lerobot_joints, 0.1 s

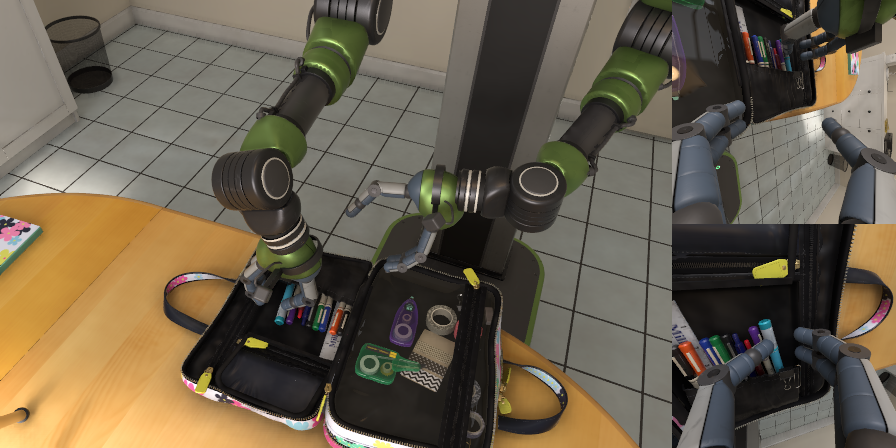R joints -1 21 63 25 -86 85, 585 -202 51, 2 -27 -96, 7 -96 27, 22, tips 0 -20 145, 12 19 146, -12 19 146. L joints -19 -5 83 91 -62 58, 460 -92 110, 34 -67 -66, -17 -73 66, 85, tips 0 52 146, 12 -50 147, -12 -50 147. Torso joints 705. Camera 991 77 715, -63 -28 -72, -40 92 0
{"right_j1.pos": -1.2, "right_j2.pos": 20.6, "right_j3.pos": 63.4, "right_j4.pos": 24.5, "right_j5.pos": -85.8, "right_j6.pos": 84.5, "right_grip.pos": 17, "right_thumb_x.pos": 0.0, "right_thumb_y.pos": -19.8, "right_thumb_z.pos": 145.2, "right_index_x.pos": 11.5, "right_index_y.pos": 19.4, "right_index_z.pos": 146.4, "right_middle_x.pos": -11.5, "right_middle_y.pos": 19.2, "right_middle_z.pos": 146.3, "left_j1.pos": -19.4, "left_j2.pos": -4.7, "left_j3.pos": 82.6, "left_j4.pos": 91.3, "left_j5.pos": -61.6, "left_j6.pos": 57.6, "left_grip.pos": 67, "left_thumb_x.pos": 0.0, "left_thumb_y.pos": 51.7, "left_thumb_z.pos": 145.5, "left_index_x.pos": 11.5, "left_index_y.pos": -50.1, "left_index_z.pos": 146.7, "left_middle_x.pos": -11.5, "left_middle_y.pos": -50.4, "left_middle_z.pos": 146.7, "t1.pos": 704.9}

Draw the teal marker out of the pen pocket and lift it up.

{"right_j1.pos": -0.9, "right_j2.pos": 20.9, "right_j3.pos": 62.5, "right_j4.pos": 24.2, "right_j5.pos": -85.4, "right_j6.pos": 84.0, "right_grip.pos": 17, "right_thumb_x.pos": 0.0, "right_thumb_y.pos": -18.6, "right_thumb_z.pos": 146.2, "right_index_x.pos": 11.5, "right_index_y.pos": 19.5, "right_index_z.pos": 146.3, "right_middle_x.pos": -11.5, "right_middle_y.pos": 19.3, "right_middle_z.pos": 146.2, "left_j1.pos": -19.4, "left_j2.pos": -4.7, "left_j3.pos": 82.7, "left_j4.pos": 91.2, "left_j5.pos": -61.6, "left_j6.pos": 57.6, "left_grip.pos": 67, "left_thumb_x.pos": 0.0, "left_thumb_y.pos": 51.8, "left_thumb_z.pos": 145.6, "left_index_x.pos": 11.5, "left_index_y.pos": -50.5, "left_index_z.pos": 146.7, "left_middle_x.pos": -11.5, "left_middle_y.pos": -50.7, "left_middle_z.pos": 146.7, "t1.pos": 704.9}
